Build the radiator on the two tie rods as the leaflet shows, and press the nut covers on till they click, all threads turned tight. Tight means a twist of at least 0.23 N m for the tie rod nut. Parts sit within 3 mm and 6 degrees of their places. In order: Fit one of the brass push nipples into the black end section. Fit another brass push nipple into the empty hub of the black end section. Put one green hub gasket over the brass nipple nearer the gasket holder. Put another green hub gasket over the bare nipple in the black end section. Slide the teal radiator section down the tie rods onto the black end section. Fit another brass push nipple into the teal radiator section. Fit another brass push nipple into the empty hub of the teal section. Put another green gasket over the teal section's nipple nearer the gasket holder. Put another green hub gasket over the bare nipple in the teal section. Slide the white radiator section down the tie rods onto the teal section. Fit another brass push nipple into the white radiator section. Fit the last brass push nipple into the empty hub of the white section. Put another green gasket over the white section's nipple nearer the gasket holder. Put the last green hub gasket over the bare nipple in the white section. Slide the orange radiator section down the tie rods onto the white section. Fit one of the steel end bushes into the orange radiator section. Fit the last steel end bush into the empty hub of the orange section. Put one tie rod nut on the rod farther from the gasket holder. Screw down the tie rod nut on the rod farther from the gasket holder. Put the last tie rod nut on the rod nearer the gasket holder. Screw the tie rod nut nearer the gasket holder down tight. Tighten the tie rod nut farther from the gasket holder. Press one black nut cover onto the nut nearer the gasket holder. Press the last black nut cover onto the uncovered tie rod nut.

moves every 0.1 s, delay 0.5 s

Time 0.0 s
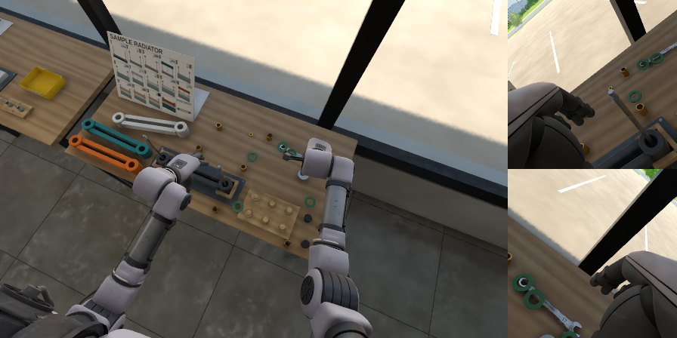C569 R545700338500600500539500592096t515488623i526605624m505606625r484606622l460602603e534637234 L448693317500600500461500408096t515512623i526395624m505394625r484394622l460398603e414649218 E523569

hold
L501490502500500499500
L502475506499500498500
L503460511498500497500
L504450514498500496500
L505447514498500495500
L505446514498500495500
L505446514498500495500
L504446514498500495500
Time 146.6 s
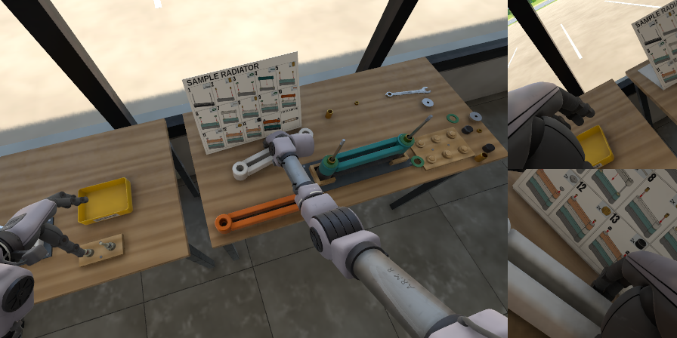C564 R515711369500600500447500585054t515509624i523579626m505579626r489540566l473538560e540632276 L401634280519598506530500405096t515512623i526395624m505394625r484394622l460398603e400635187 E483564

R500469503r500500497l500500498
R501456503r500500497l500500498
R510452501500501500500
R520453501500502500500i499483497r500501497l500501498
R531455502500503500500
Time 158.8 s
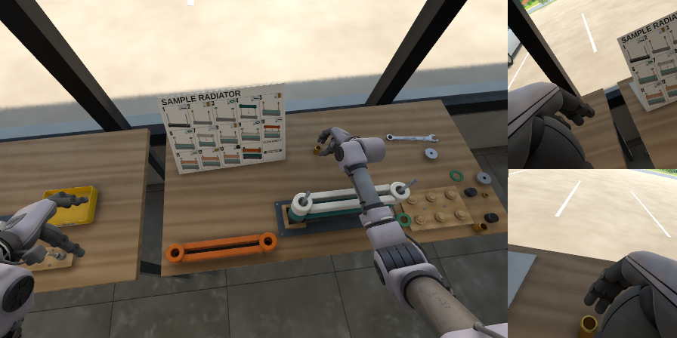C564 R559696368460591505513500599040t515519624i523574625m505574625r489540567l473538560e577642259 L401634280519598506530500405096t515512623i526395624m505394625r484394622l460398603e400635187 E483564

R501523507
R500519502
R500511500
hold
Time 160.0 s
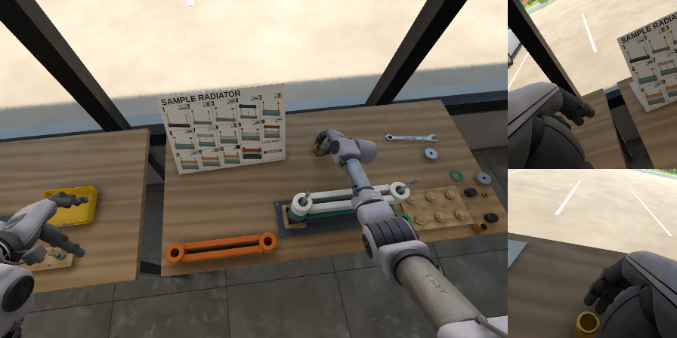C564 R561709374460591505513500599039t515520624i523574625m505573625r489540567l473538560e570636272 L401634280519598506530500405096t515512623i526395624m505394625r484394622l460398603e400635187 E483564

Rt500503500i500495500m500496500
Rt500503500i500495500m500496500
Rt500499500i500499500m500496500
Rm500496500
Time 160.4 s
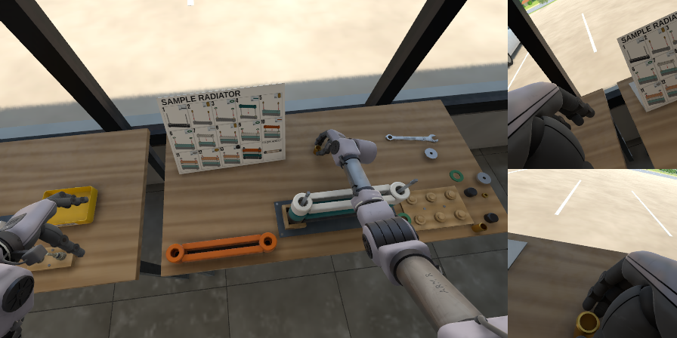C564 R561709374460591505513500599028t515524624i522567625m505568625r489540567l473538560e570636272 L401634280519598506530500405096t515512623i526395624m505394625r484394622l460398603e400635187 E483564

Rm500496500
Rt500501500i500499500m500501500
Rt501506499i500497499m500500499r500500499l500500499
Rt501508499i500496499m500498499r500500497l500500497
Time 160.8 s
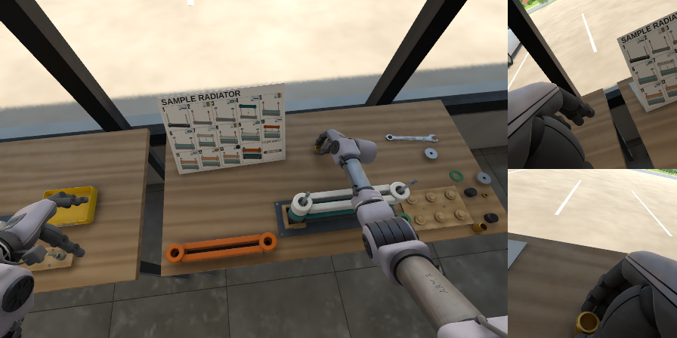C564 R561709374460591506513500599021t515526624i522562626m505563625r489540567l473538560e570636272 L401634280519598506530500405096t515512623i526395624m505394625r484394622l460398603e400635187 E483564

hold
R500499500i500495499r500500497l500500497
R500493500t500508498m500497499r500500497
R500484500t500509498i500494498r500500497l500500498
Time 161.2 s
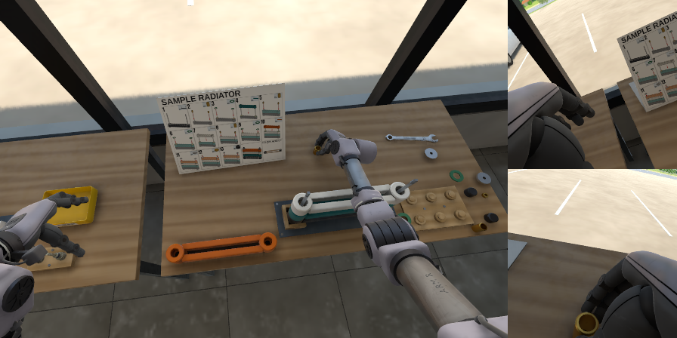C564 R561709374460591505513500599021t515525624i522562626m505561625r489540567l473538560e570636272 L401634280519598506530500405096t515512623i526395624m505394625r484394622l460398603e400635187 E483564

R500472497500499500500t501509498m500497499r500500497l500500498
R498462492500496500500t501510498i499493498m500495498r500500497l500500498
R494460481500491500500t502512497i499492498m500494498l500501498
R491462471500486500500t502513497r500501497l500501498
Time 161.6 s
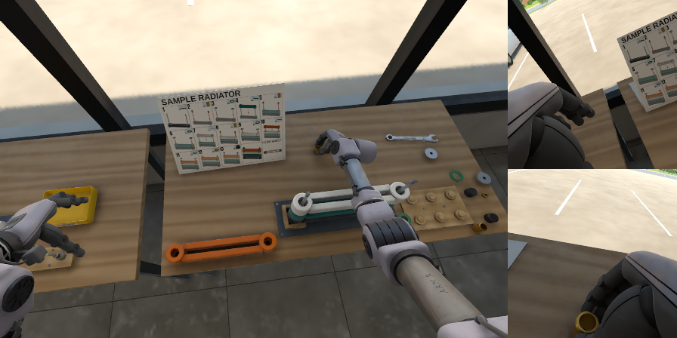C564 R561708374460591505513500599019t515527624i522561626m505560625r489540562l473538556e570637271 L401634280519598506530500405096t515512623i526395624m505394625r484394622l460398603e400635187 E483564

R488464464500482501500t502515496i499491497m500494497l500501498
R488465461499480501500
R488466462499480501500r500501499l500501499
R487466461499481501500r500502499
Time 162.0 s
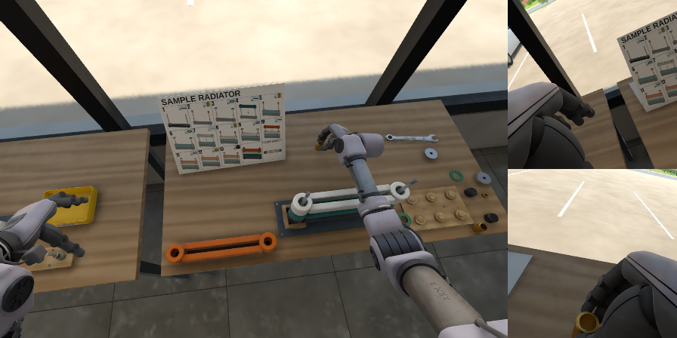C564 R560694371460592503508500600018t514527624i522561625m505560625r489540559l473538553e577640264 L401634280519598506530500405096t515512623i526395624m505394625r484394622l460398603e400635187 E483564

R487466461499481501500
R487465460499480501500
R487465461500480501500
R487465461500480501500
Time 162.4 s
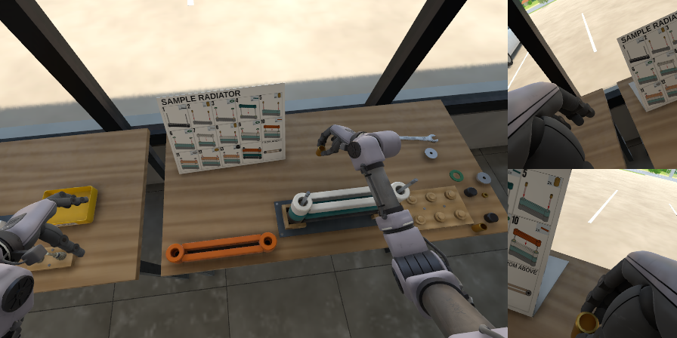C564 R555680355461592493482500598018t515527624i522561625m505559625r488541556l472539551e589642253 L401634280519598506530500405096t515512623i526395624m505394625r484394622l460398603e400635187 E483564

R487465461499480501500
R488465461499480500500
R487466461499480500500
R487467462499481501500
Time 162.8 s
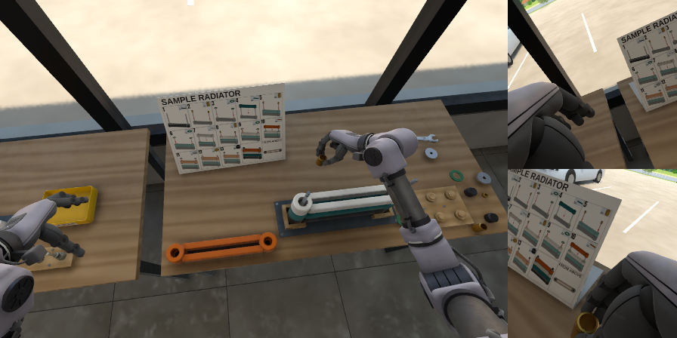C564 R550666338464592483457500590018t515527624i522561625m505559625r488543556l472540551e601638248 L401634280519598506530500405096t515512623i526395624m505394625r484394622l460398603e400635187 E483564

R489471467499484501500
R492477475499487501500
R495486486499492501500
R498494495
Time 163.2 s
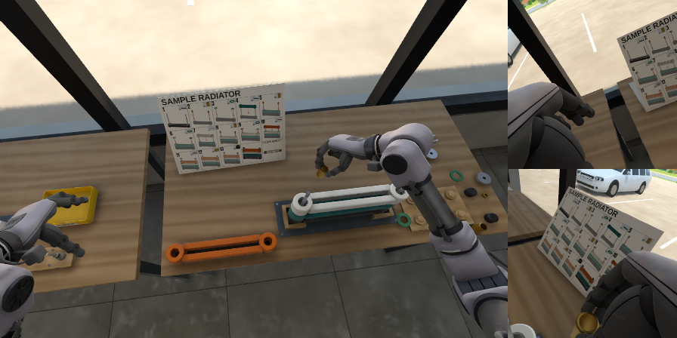C564 R545652321471592474434500575018t515527624i522561625m505559625r488543556l472540551e612630247 L401634280519598506530500405096t515512623i526395624m505394625r484394622l460398603e400635187 E483564

hold
hold
R489500496502500499500
R479501493505500498500
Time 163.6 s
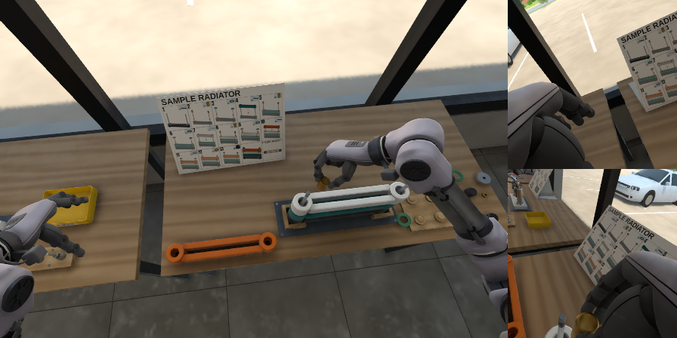C564 R541642311476592469421500562018t515527624i522561625m505559625r488543556l472540551e619623248 L401634280519598506530500405096t515512623i526395624m505394625r484394622l460398603e400635187 E483564

R476506492505500499500
R484512495503500499500
R493521497502500499500
R498530499
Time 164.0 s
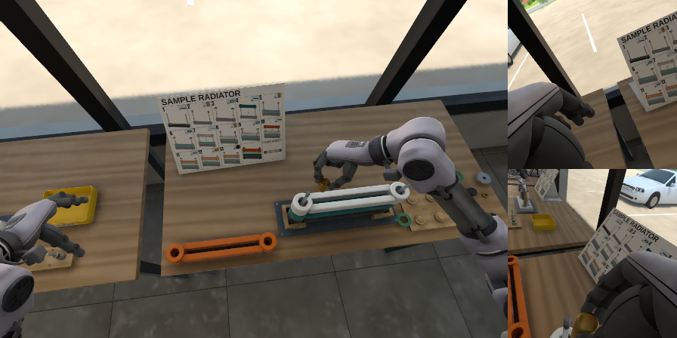C564 R541642310476592468421500561018t515527624i522561625m505559625r488543556l472540551e620622249 L401634280519598506530500405096t515512623i526395624m505394625r484394622l460398603e400635187 E483564

R500539500
R500541501
R500534500
R500522500
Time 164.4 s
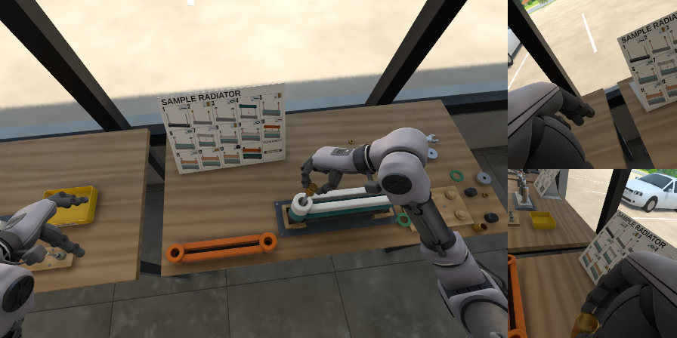C564 R533645308477594474421498561018t515527624i522561625m505559625r488543556l472540551e605636245 L401634280519598506530500405096t515512623i526395624m505394625r484394622l460398603e400635187 E483564

R500514500
R500511500t502510498i499494498m500496499l500501499
R500511500
R500510500
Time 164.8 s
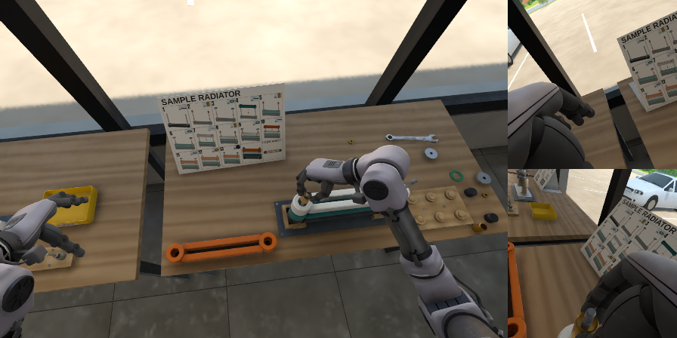C564 R533661308477594474421498561018t515527624i522561625m505559625r488543556l472540551e596643238 L401634280519598506530500405096t515512623i526395624m505394625r484394622l460398603e400635187 E483564

R500507500
hold
hold
Rt501508498i500495499m500498499
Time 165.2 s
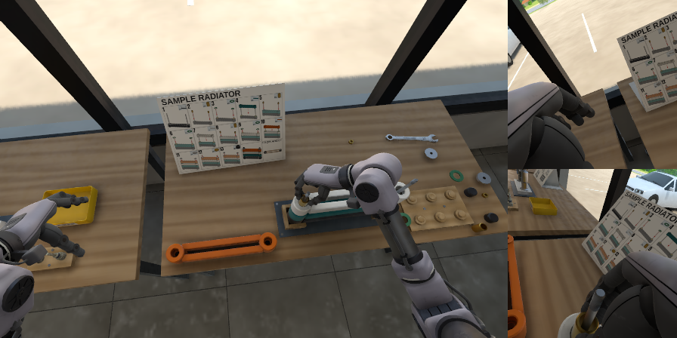C564 R533667307478594474421498561018t515527624i522561626m505559625r488543556l472540551e593645234 L401634280519598506530500405096t515512623i526395624m505394625r484394622l460398603e400635187 E483564

R500499500t500503500i500498500m500499500
R500498500t500499500i500501500m500501500
R500496500
R501491501t500499500m500501500
R503485504i500501500m500501500
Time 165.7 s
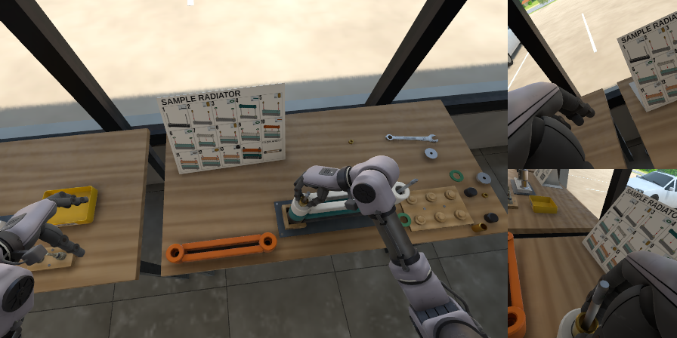C564 R533670307478594474421498561018t515527624i522561625m505559625r488543556l472541550e592646233 L401634280519598506530500405096t515512623i526395624m505394625r484394622l460398603e400635187 E483564

R510479514t500497500i500503500m500503500
R517475525t500500499m500504500r500498504l500498504
R519483538t500498500i501505500m500507501r500497506l500499504
R515494545t500495500i501508500m500509500r500498507l500499504
